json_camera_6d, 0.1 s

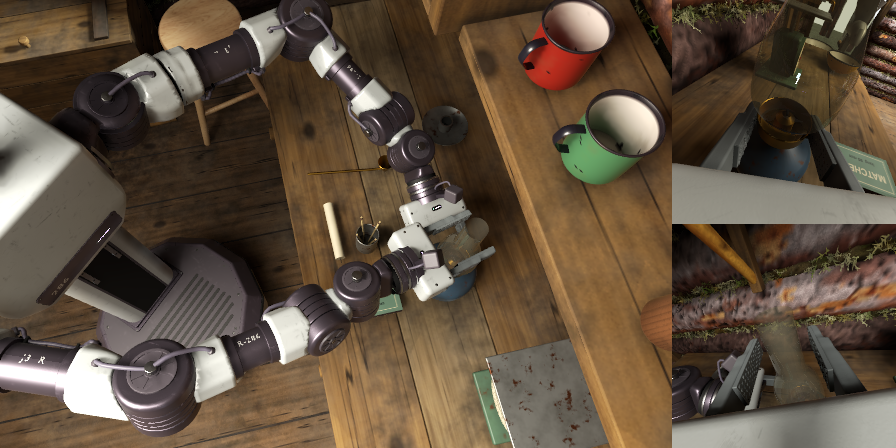R 231 15 829, 88 -38 28, 46 83 -31, 60. L 222 77 955, 37 93 1, -92 36 -13, 61. Camera 1016, -1 -35 -94
{"right": {"position": [0.231, 0.015, 0.829], "rotation": [0.113, -0.406, -0.907, 0.463, 0.829, -0.313], "gripper": 0.060}, "left": {"position": [0.222, 0.077, 0.955], "rotation": [0.122, -0.035, -0.992, -0.923, 0.364, -0.126], "gripper": 0.061}}

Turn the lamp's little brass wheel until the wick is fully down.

{"right": {"position": [0.231, 0.016, 0.829], "rotation": [0.113, -0.405, -0.907, 0.463, 0.829, -0.313], "gripper": 0.060}, "left": {"position": [0.222, 0.077, 0.957], "rotation": [0.122, -0.031, -0.992, -0.923, 0.364, -0.125], "gripper": 0.053}}
